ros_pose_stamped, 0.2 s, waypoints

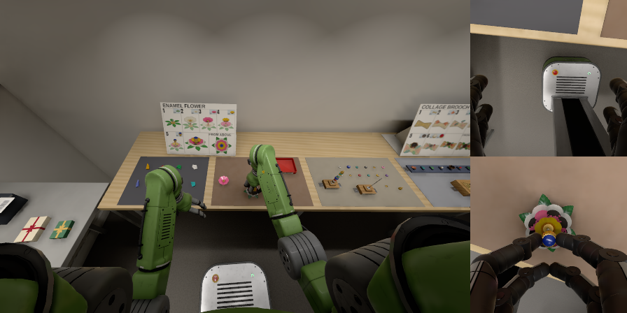R 454 -124 59, 0 0 -100, 35 -94 0, 12, tips 19 -13 147, 18 15 147, -18 7 144, -18 -6 144. L 344 182 103, 0 0 -100, 0 -100 0, 126, tips 18 74 147, 18 -74 147, -18 -74 147, -18 74 147. Base. Camera 108 -5 742, 63 -4 -78, -6 -100 0
right_pose: {position: {x: 0.4544, y: -0.1241, z: 0.0593}, orientation: {x: -0.984, y: -0.179, z: 0.001, w: 0.001}}
right_gripper: {position: 0.0122}
right_thumb: {thumb_x: 0.0186, thumb_y: -0.0131, thumb_z: 0.1468}
right_index: {index_x: 0.0184, index_y: 0.0151, index_z: 0.1465}
right_middle: {middle_x: -0.0184, middle_y: 0.0073, middle_z: 0.1442}
right_ring: {ring_x: -0.0184, ring_y: -0.0061, ring_z: 0.1444}
left_pose: {position: {x: 0.3439, y: 0.1817, z: 0.1033}, orientation: {x: 1.000, y: 0.000, z: -0.001, w: 0.000}}
left_gripper: {position: 0.1261}
left_thumb: {thumb_x: 0.0184, thumb_y: 0.0740, thumb_z: 0.1466}
left_index: {index_x: 0.0184, index_y: -0.0741, index_z: 0.1465}
left_middle: {middle_x: -0.0184, middle_y: -0.0741, middle_z: 0.1465}
left_ring: {ring_x: -0.0184, ring_y: 0.0741, ring_z: 0.1465}
base: {forward: 0.0000, left: 0.0000, turn_left: 0.000}

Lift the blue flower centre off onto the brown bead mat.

right_pose: {position: {x: 0.4530, y: -0.1288, z: 0.0598}, orientation: {x: -0.988, y: -0.157, z: 0.002, w: 0.001}}
right_gripper: {position: 0.0000}
right_thumb: {thumb_x: 0.0186, thumb_y: -0.0056, thumb_z: 0.1439}
right_index: {index_x: 0.0164, index_y: 0.0043, index_z: 0.1426}
right_middle: {middle_x: -0.0184, middle_y: 0.0053, middle_z: 0.1432}
right_ring: {ring_x: -0.0184, ring_y: -0.0039, ring_z: 0.1434}
left_pose: {position: {x: 0.3440, y: 0.1818, z: 0.1032}, orientation: {x: 1.000, y: 0.000, z: 0.000, w: 0.000}}
base: {forward: 0.0010, left: 0.0001, turn_left: 0.000}
